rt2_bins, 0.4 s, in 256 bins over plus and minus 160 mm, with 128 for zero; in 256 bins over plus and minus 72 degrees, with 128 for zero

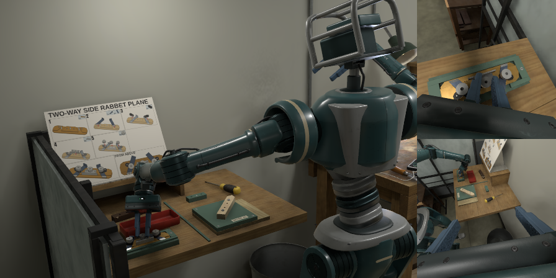R 465 -249 456, 14 81 -58, 99 -7 14, 110. L 300 593 50, -59 29 -76, 44 90 0, 20. Base. Camera -957 913 714, 88 -40 -27, -42 -90 -5

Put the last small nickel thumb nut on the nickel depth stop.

0 128 128 128 128 128 128 0 128 128 127 128 128 128 175 128 128 128
